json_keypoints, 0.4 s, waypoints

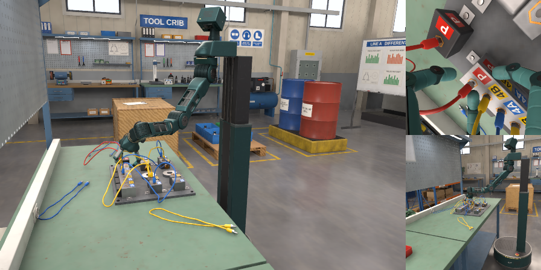R 569 194 913, 32 -28 -90, -11 94 -33, 46, tips 0 -37 143, 35 20 144, -14 8 137. Base. Camera 683 1664 1414, -33 -91 -24, -94 33 2
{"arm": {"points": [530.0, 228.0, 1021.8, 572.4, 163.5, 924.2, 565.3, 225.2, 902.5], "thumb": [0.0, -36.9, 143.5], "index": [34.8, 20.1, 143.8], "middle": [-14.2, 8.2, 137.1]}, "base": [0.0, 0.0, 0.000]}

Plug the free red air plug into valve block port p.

{"arm": {"points": [531.5, 229.9, 1021.5, 572.3, 177.5, 919.9, 568.4, 211.7, 907.3], "thumb": [0.0, -24.9, 138.5], "index": [17.0, 10.2, 144.4], "middle": [-1.2, 0.6, 127.6]}, "base": [0.0, 0.0, -0.001]}
